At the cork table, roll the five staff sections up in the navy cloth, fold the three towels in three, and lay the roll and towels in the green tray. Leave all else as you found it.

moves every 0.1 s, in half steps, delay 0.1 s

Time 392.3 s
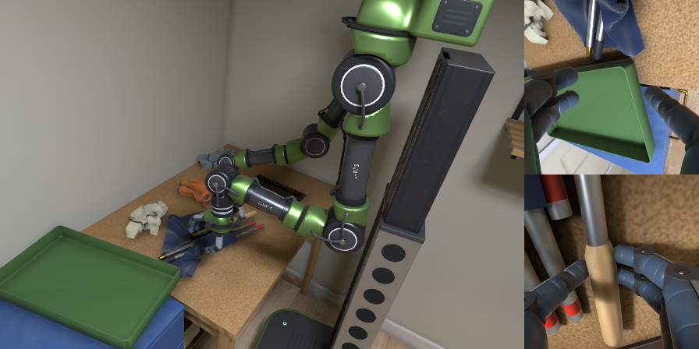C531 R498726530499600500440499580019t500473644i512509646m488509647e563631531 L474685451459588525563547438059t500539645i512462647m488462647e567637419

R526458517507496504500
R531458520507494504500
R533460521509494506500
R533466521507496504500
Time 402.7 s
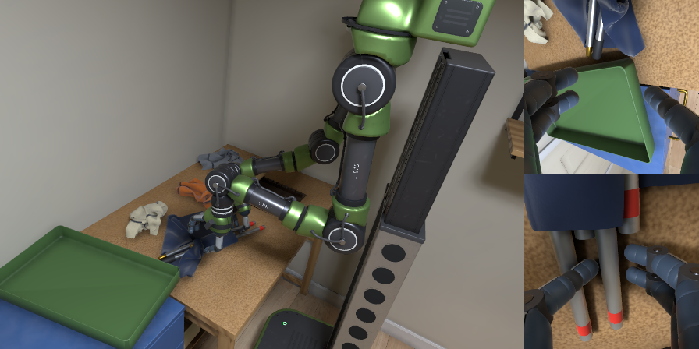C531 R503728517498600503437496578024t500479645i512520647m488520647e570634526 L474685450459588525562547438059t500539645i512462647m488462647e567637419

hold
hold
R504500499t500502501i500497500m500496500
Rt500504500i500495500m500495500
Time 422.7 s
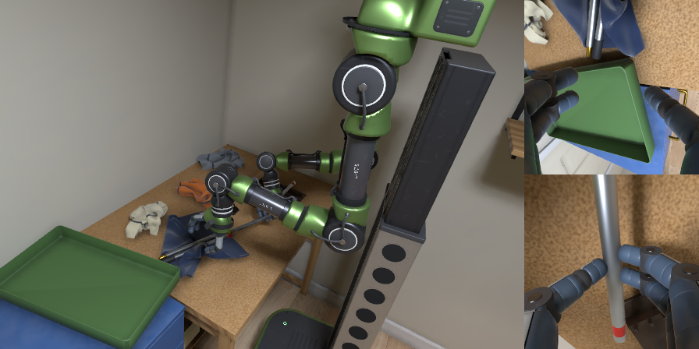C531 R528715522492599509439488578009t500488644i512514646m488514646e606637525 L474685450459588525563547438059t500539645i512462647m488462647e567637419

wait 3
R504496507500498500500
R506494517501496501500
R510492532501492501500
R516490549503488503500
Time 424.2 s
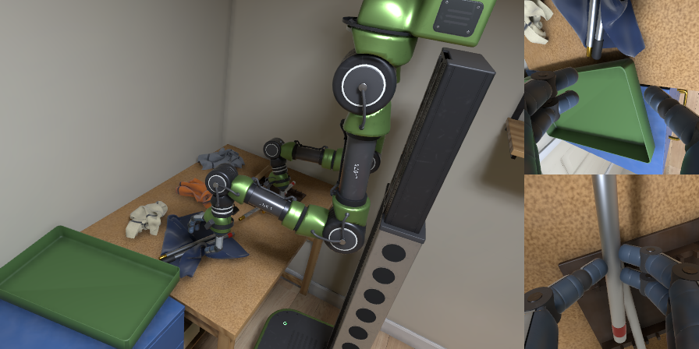C531 R535711548484598511426480564009t500488644i512514646m488514646e609637521 L474685450459588525562547438059t500539645i512462647m488462647e567637420

R523498593506488503500
R523500596504490501500
R523502599504492499500
R522504600503492497500
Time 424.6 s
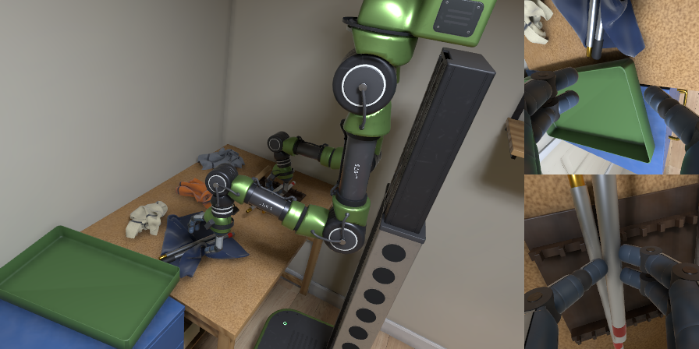C531 R539711563480597512421477557009t500488644i512514646m488514646e606637520 L474685450459588525562547438059t500539645i512462647m488462647e567637420

R520506599501494496500
R522510592500494494500
R520512579497494492500t500516493i500483492m500484493
R517514565496496490500
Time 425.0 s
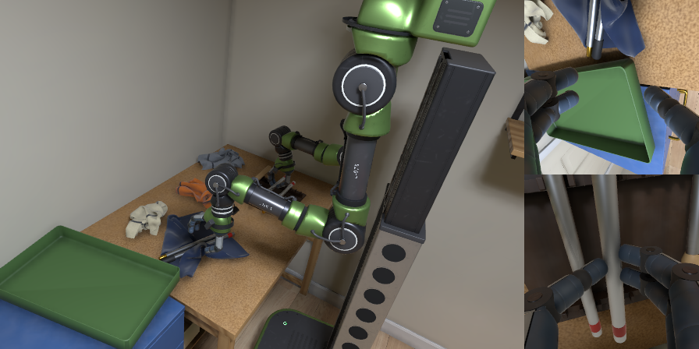C531 R542712580482598512418478553009t500488644i512514646m488514646e599638524 L474685451459588525562547438059t500539645i512462647m488462647e567637420

R514526548494498492500
R511538531496500493500
R509540517497500494500
R506532508499500496500
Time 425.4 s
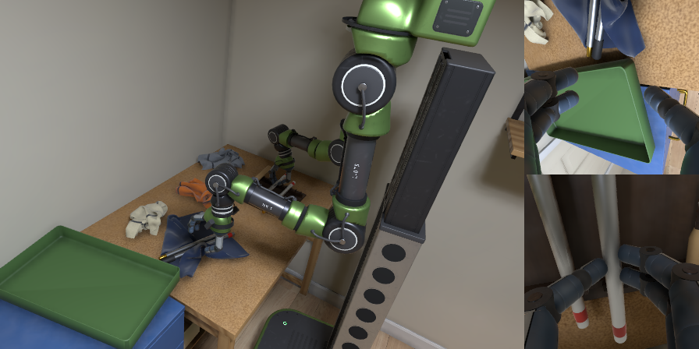C531 R545717590486599508416484552009t500488644i512514646m488514646e592637531 L474685451459588525562547438059t500539645i512462647m488462647e567637419

R503518503
hold
hold
hold
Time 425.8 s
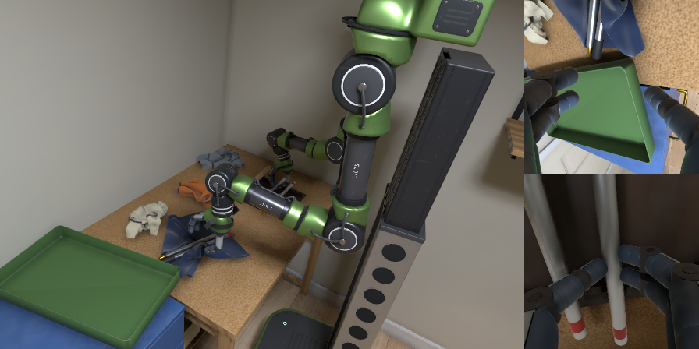C531 R545721591488599507416486552009t500488644i512514646m488514646e590637534 L474685451459588525562547438059t500539645i512462647m488462647e567637419

hold
Rt500508497i500491497m500491497
Rt500499500i500499500m500499500
Rt500499500i500501500m500501500
Rt500497500i500503500m500503500
Rt500497500i500503500m500503500
Rt500494500i500505499m500505499
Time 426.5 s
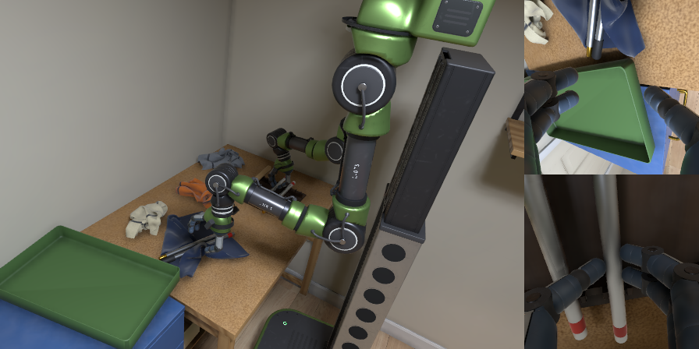C531 R545721591488599507416486552013t500486645i512516647m488517647e590637533 L474685451459588525562547438059t500539645i512462647m488462647e567637419

Rt500494501i500505500m500505500
Ri500503500m500503500
Rt500497500
Rt500498500
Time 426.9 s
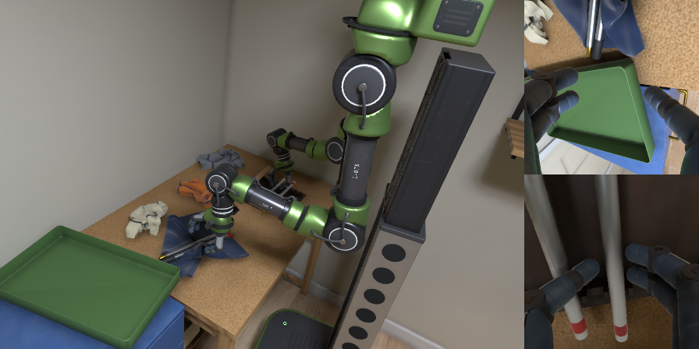C531 R545721591488599507416486552025t500479645i512521646m488521646e591637533 L474685451459588525562547438059t500539645i512462647m488462647e567637419

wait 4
R501488499
R501478499
R501460496504498504500
R500450492507498507500
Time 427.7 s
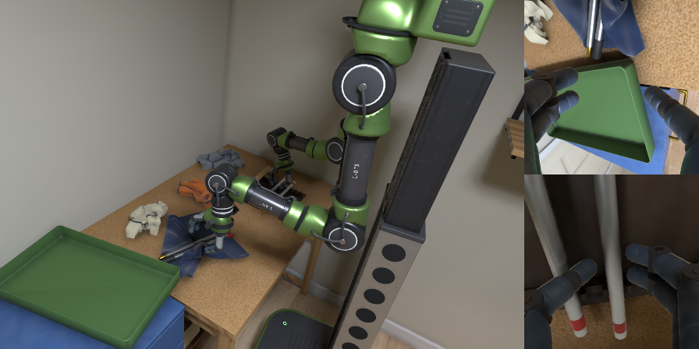C531 R545720591488599507416486552026t500478645i512521646m488521646e591637533 L474685451459588525562547438059t500539645i512462647m488462647e567637419

R493456482509500508500
R486470472507504507500
R476484459504508507500
R466490446504508507500
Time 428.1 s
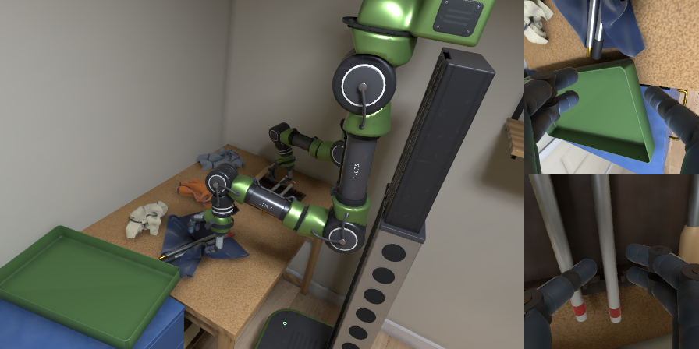C531 R544713589484598512417480552026t500478645i512521646m488521646e595638528 L474685450459588525562547438059t500539645i512462647m488462647e567637419

R454492435501508507500
R447492425501508507500
R440494415500510506500
R436494408499510504500
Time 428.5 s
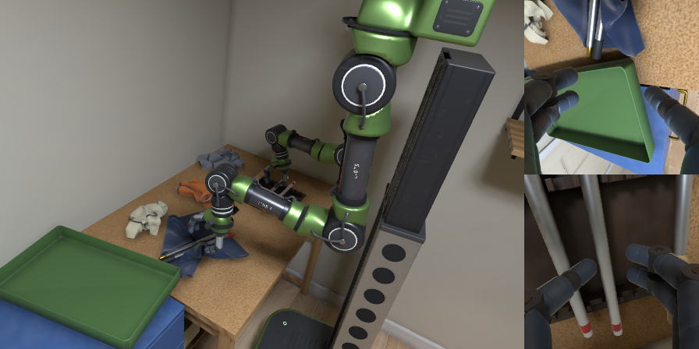C531 R537711578481597514420477555026t500478645i512521646m488521646e598638525 L474685451459588525563547438059t500539645i512462647m488462647e567637419

R432496404494510503500
R429496401494508500500
R427496400493508499500
R429496401494506497500
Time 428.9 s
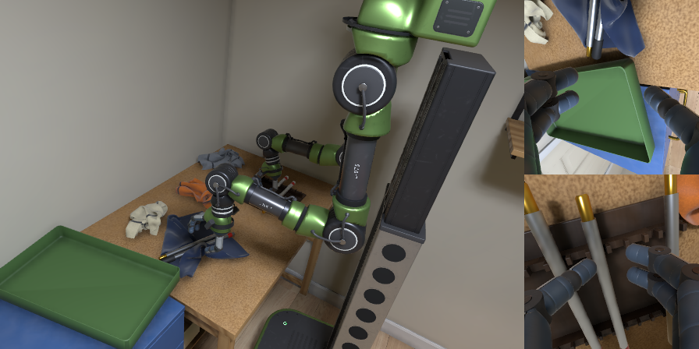C531 R523711561482597515424477561026t500478645i512521646m488521646e596638526 L474685450459588525562547438059t500539645i512462647m488462647e567637419

R433496406494506494500
R435498410494506494500
R437498415494506494500
R440500418496506496500
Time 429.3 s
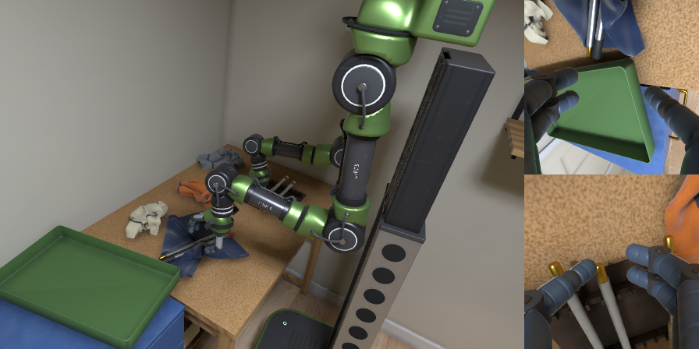C531 R512710544485598513426481564026t500478645i512521646m488521646e588637528 L474685450459588525563547438059t500539645i512462647m488462647e567637419

R443502421494508497500
R444502422494508497500
R444504422493508496500
R444506422493506496500
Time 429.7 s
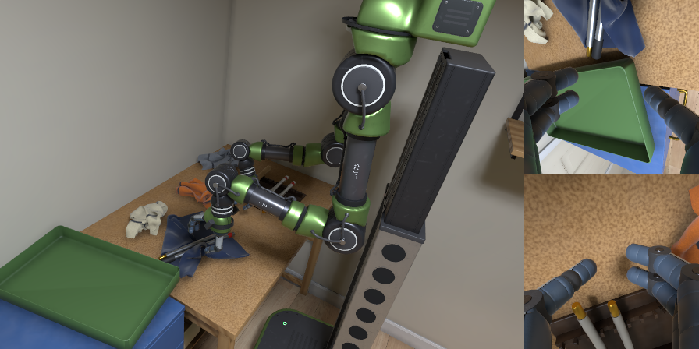C531 R502711531489599511428484568026t500478645i512521646m488521646e578636527 L474685450459588525563547438059t500539645i512462647m488462647e567637419

R444508422493506496500
R444508422494508497500
R444510422494508497500
R446510421494508494500
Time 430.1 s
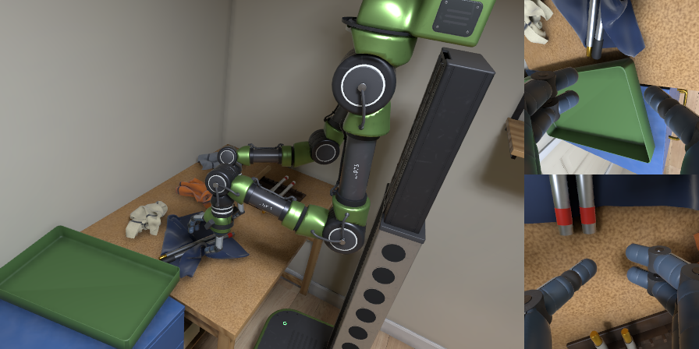C531 R493712519491599509431488571026t500478645i512521646m488521646e569633526 L474685450459588525563547438059t500539645i512462647m488462647e567637419

R446512424494508494500
R446512424494506497500
R450512431494506497500
R457510438494506497500
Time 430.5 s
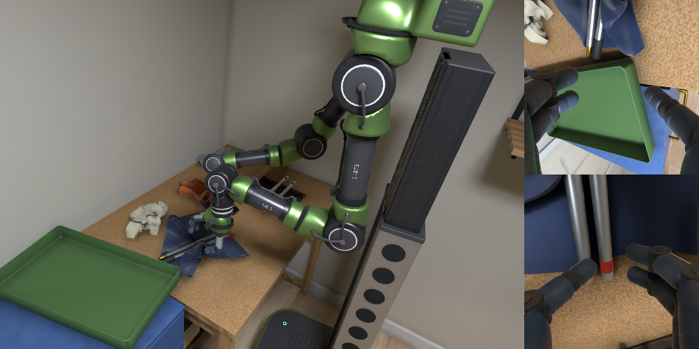C531 R483715506495600506434492574026t500478645i512521646m488521646e555628522 L474685450459588525563547438059t500539645i512462647m488462647e567637419

R469508452
R480504469
R491502483
hold
